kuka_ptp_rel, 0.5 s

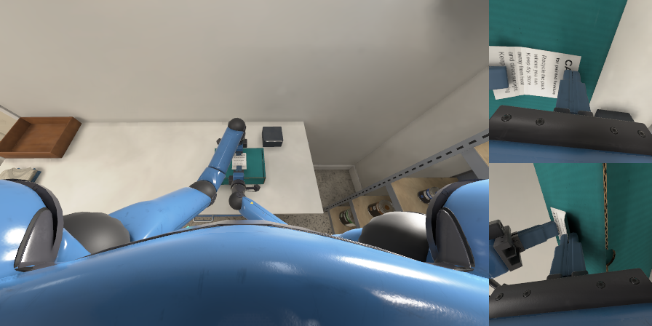R joints -53 -7 92 -59 -55 -14, 459 28 121, 88 0 -47, -47 1 -88, 0. L joints -21 25 72 0 -97 -69, 553 33 119, 0 0 -100, 100 0 0, 0. Torso joints 811. Base. Head 0 63. Camera 94 0 897, 46 0 -89, 0 -100 0

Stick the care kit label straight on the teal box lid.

R: PTP_REL {A1 0.13, A2 0.05, A3 -0.05, A4 0.08, A5 0.10, A6 -0.10}
R: GRIP(1.7)
L: PTP_REL {A1 -0.01, A2 0.08, A3 -1.34, A4 0.01, A5 1.21, A6 0.02}
L: GRIP(4.6)
